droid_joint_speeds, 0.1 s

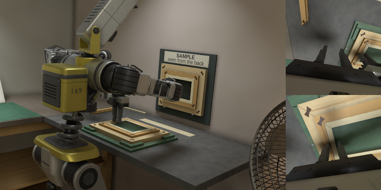R joints 77 -2 -88 104 78 -95 104, 283 91 916, 0 0 -100, 1 -100 0, 26. L joints 101 73 -93 132 -82 94 60, 322 264 1002, 0 0 -100, 1 -100 0, 40. Torso joints 415. Base. Camera -720 -1091 1339, 69 70 -19, 72 -69 7

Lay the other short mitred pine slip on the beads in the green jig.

[0.09, 0.03, 0.13, 0.07, 0.12, -0.11, 0.03, 0.77, 0.00, 0.00, 0.00, 0.00, 0.00, 0.00, 0.00, 0.64, 0.000, 0.000, 0.000, 0.00]
